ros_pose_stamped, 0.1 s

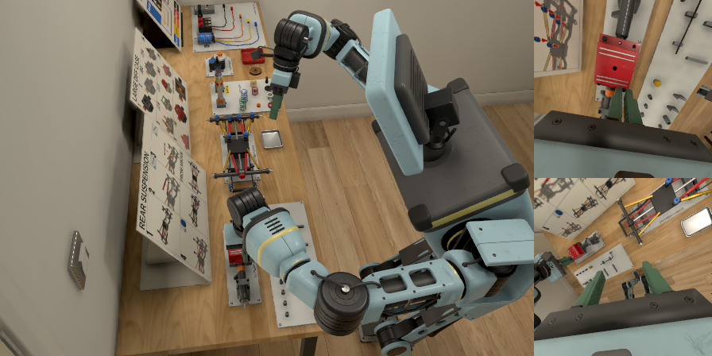R 451 -285 304, 21 21 -95, -28 -92 -27, 66. L 562 46 92, 0 -1 -100, -100 -1 0, 6. Base. Camera 603 755 1147, -8 -68 -73, -99 12 0
right_pose: {position: {x: 0.4514, y: -0.2855, z: 0.3038}, orientation: {x: -0.976, y: 0.156, z: -0.087, w: 0.123}}
right_gripper: {position: 0.0662}
left_pose: {position: {x: 0.5624, y: 0.0462, z: 0.0920}, orientation: {x: 0.712, y: -0.702, z: 0.002, w: 0.002}}
left_gripper: {position: 0.0055}
base: {forward: 0.0000, left: 0.0000, turn_left: 0.000}

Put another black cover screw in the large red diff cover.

left_pose: {position: {x: 0.5625, y: 0.0462, z: 0.0897}, orientation: {x: 0.712, y: -0.702, z: 0.002, w: 0.002}}
left_gripper: {position: 0.0000}
base: {forward: 0.0000, left: 0.0001, turn_left: 0.000}
